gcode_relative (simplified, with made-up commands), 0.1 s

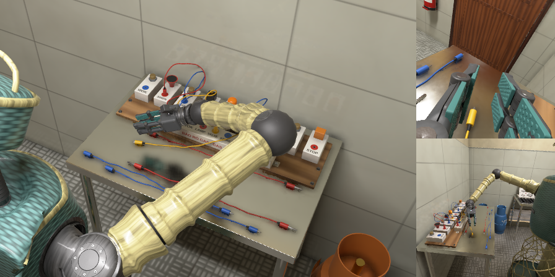R 690 86 959, -34 86 -38, 92 38 5, 30. Base. Camera -319 -665 2198, 62 30 -72, 47 -88 4

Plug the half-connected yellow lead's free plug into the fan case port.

G91 G1 X0.2 Y0.8 Z-15.4 A0.4 B0.9 C-0.7 S29.6
